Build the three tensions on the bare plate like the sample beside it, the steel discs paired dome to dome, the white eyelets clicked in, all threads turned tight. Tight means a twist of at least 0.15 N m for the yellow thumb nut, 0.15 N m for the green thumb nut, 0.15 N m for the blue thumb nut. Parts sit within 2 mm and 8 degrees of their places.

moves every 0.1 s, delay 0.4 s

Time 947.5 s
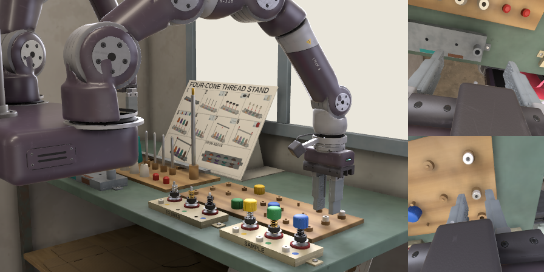C510 R567582516500600500565500424029e524473495 L443547612500600501565500424094e420437572

R499499500500500500471
hold
R499499499
hold
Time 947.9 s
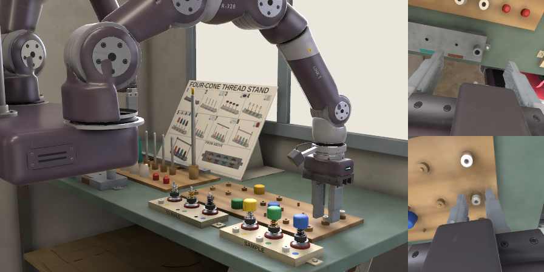C510 R567586516500600500565500424029e525476495 L443547612500600501565500424094e420437572

R500498499
R500492500
R497484500
R486476503
R473473506
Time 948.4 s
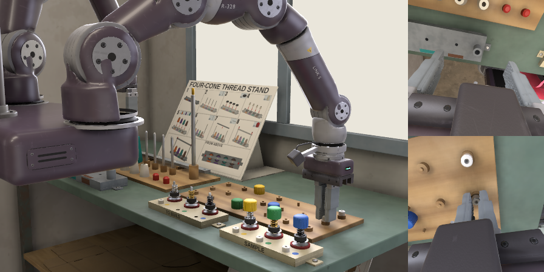C510 R567586516500600500565500424012e525477495 L443547612500600501565500424094e420437572

R459479510
R449489512
R445494514
R445495514
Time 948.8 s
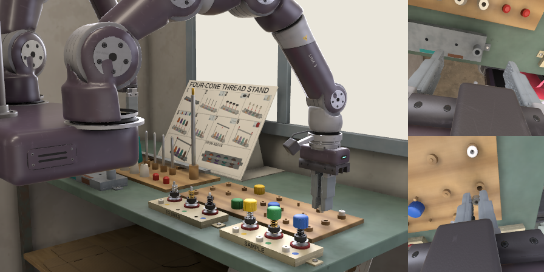C510 R563579517501600500565500424012e523471495 L444547612500600501565500424094e420437572

R445495514
R445495514
R445495514
R444495514
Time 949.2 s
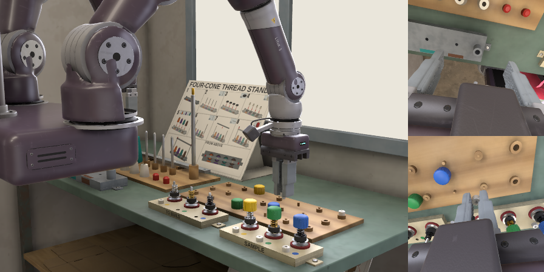C510 R542574523501600500565499424012e512460499 L443547612500600501565500424094e420437572

R444495514
R445496513
R445497513
R448501513500500501500
